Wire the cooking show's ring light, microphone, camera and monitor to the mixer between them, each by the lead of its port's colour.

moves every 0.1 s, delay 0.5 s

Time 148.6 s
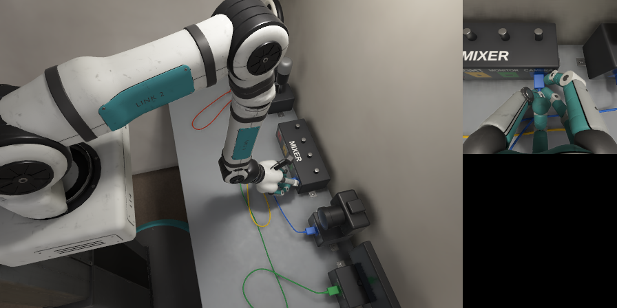C559 R545718356570570515458558430017t500517624i523492647m504511648r513483591l485504648e505573348

R495500497
Rt500502498m499500499l519498489
Rm497502499l520498489
Rm495504499l520497488
Rm492504498l520496488
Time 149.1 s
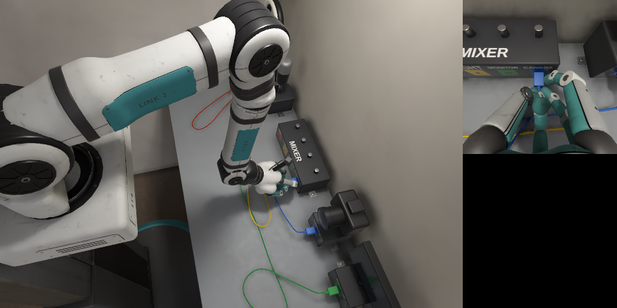C559 R543720356571569516458558430014t500517624i523492647m504506646r513483591l489497647e505575349

Rt500503497m491503497l518497489
Rt500503496m494499498l511499493
R499499499i498501500m507508501l485508506
Rm508507501l486510503
Rm509507501l486509503
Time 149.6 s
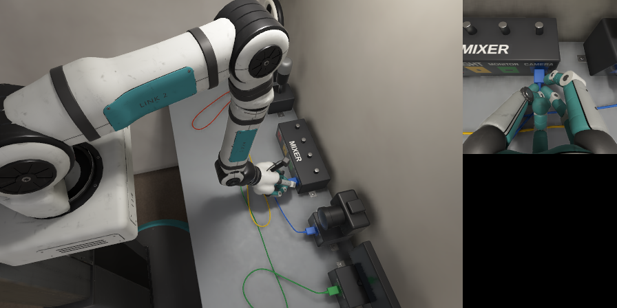C559 R542720356571569516459559430015t500516624i523492647m505507646r513483591l498490644e505576349

Rt500502498m508507500l487504501
Rm508508500l487501502
Rt500502498m508510500l485498504
Rm508510501l483496506
Rl488496505
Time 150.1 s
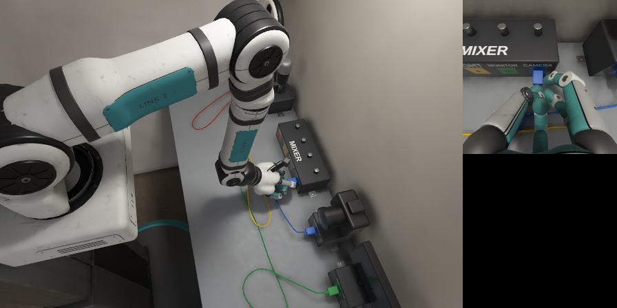C559 R543720355571568516459559430020t500517623i522493647m507513646r513483591l498496641e505575349

hold
Rm501502500l498499501
hold
hold
hold
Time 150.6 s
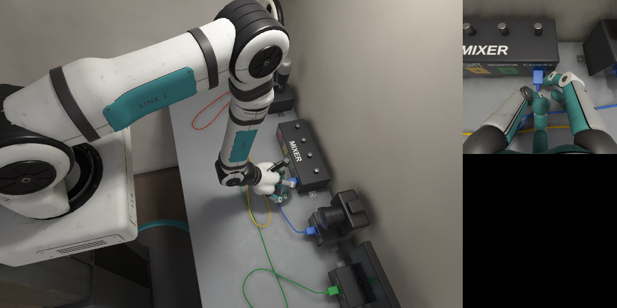C559 R542720355571569516459559430030t500516624i522493647m518525646r513483590l481494645e505575349

R493491497500497500500
R486483495500493500500
R482481494500488500500
R481484494500484499500
R483489495501482499500
R485493497501482500500
R487496497500482500500
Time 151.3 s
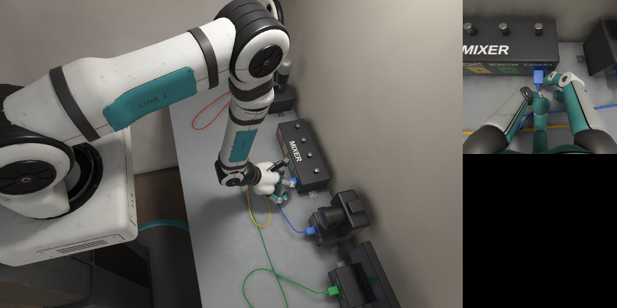C559 R541719355571569517460559429032t500516624i522493647m520528646r513483591l477493646e505574349

R487497497500482500500
R487498497501482500500
R489499498501482500500
R490500498501481500500
R489499498501481500500
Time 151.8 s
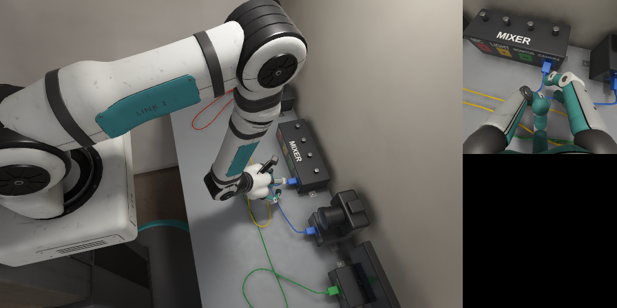C559 R532711354564568536482559421032t500516625i522493647m520528646r513483590l477493646e510569337

R489499498500482500500
R489500498500482500500
R489501498501482500500
R489501499501482501500
R489501499500482501500
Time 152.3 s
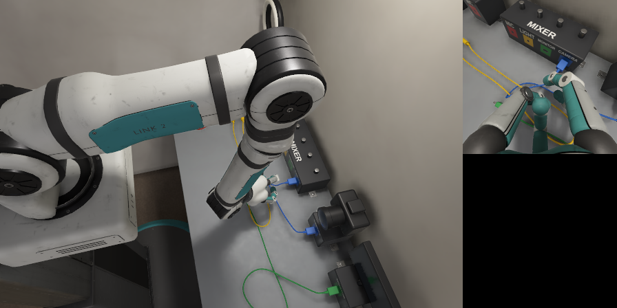C559 R526711354548568555509559420032t500516624i522493647m520528646r513483591l477493646e514569322

R490501499500482500500
R489502499500482500500
R489503499501482500500
R489503499501482500500
R489503499500482500500
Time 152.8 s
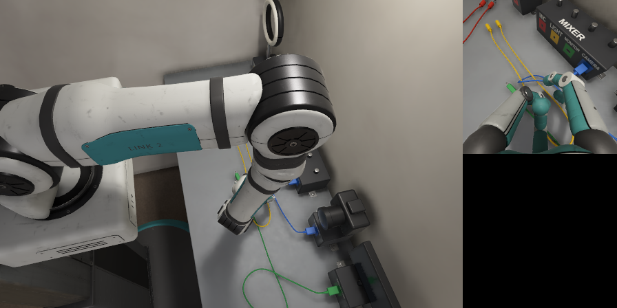C559 R519712354527567569535560428032t500516624i522493647m520528646r513483591l477493646e515568311

R489503500500482500500
R490503500500483500500
R493502499500489501500
hold
hold
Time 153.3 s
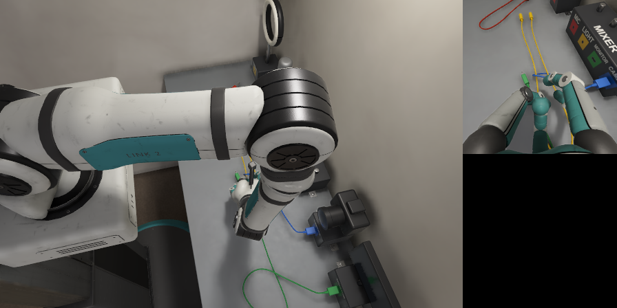C559 R513713353503567574557560444032t500516624i522493647m520528646r513483591l477493646e515569307

hold
R493500507500495500500
R487501515500491500500
R484506520500488499500
R484512520501488499500
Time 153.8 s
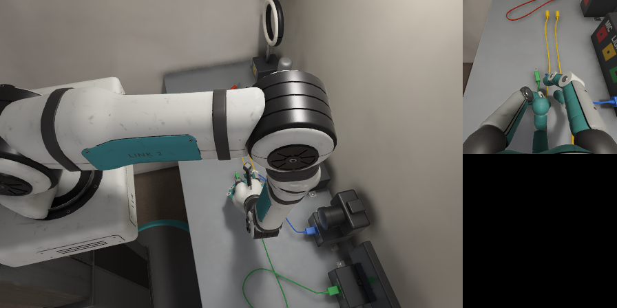C559 R509715353485567573568560458032t500516624i522493647m520528646r513483591l477493646e515571307

R488516513501492500500
R494517506
R498513501
R498509500
R496504499
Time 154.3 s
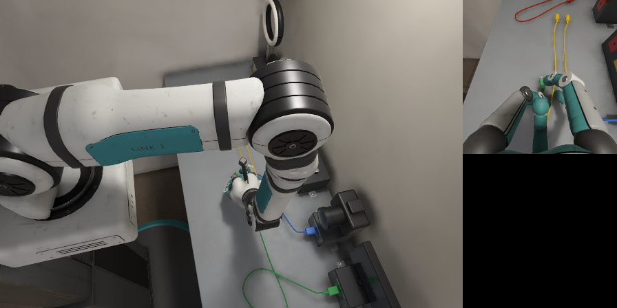C559 R504716359478567571573560466032t500516625i522493647m520528646r513483590l477493646e515572314

R494500498
R493499497
R492498496
R491497496
R492497496
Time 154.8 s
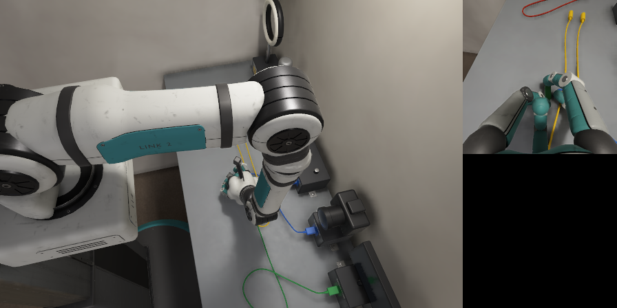C559 R501724363472567569575560472032t500516624i522493647m520528646r513483591l477493646e515580319

R494497497
R497497497
hold
hold
hold
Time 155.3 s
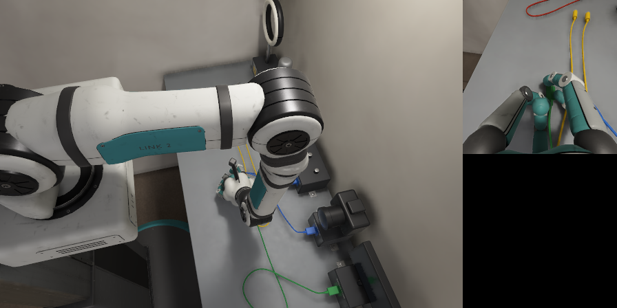C559 R498724362473567569575560472032t500516625i522493647m520528646r513483590l477493646e515580318

Ri490503500m493490500l502500500
hold
hold
Rm497496500
hold
hold
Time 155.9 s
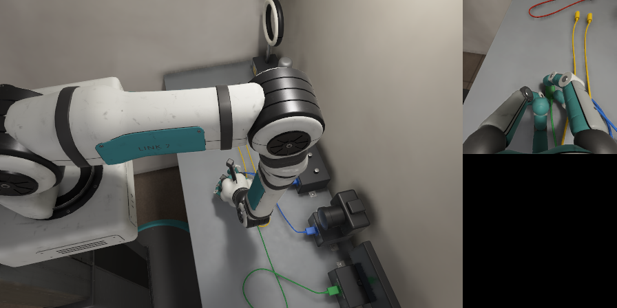C559 R496723361473567569575560472032t500516624i521493647m520528646r513483591l477493646e515579317

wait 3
R508498501500498500500
R515499502499496500500
R515503501499496500500
R509508501
R504510500500499500500
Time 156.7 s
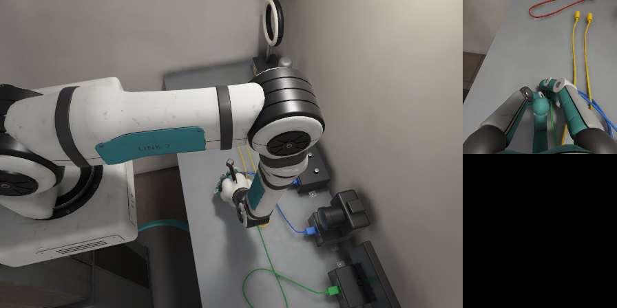C559 R496723361473567569575560472024t500516624i512496647m513518647r513483591l479493646e515579317

R500508499
R499504499
hold
hold
Ri506498500m494492500l510504500
